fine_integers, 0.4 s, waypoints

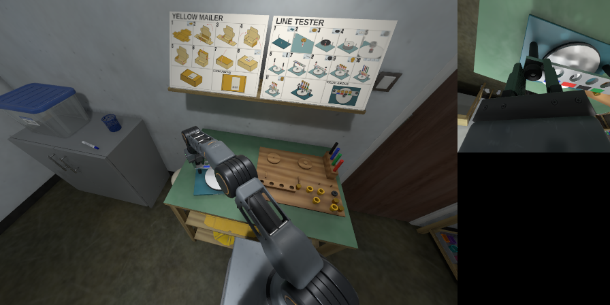R 491 457 110, -1 0 -100, 68 -73 0, 34. Base. Camera 16 183 774, 65 15 -74, 22 -98 0
49103,45728,11015,-29206,-11528,136,3410,0,0,0

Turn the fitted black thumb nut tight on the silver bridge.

49189,45831,10934,-20657,-23550,106,3402,31,0,-11
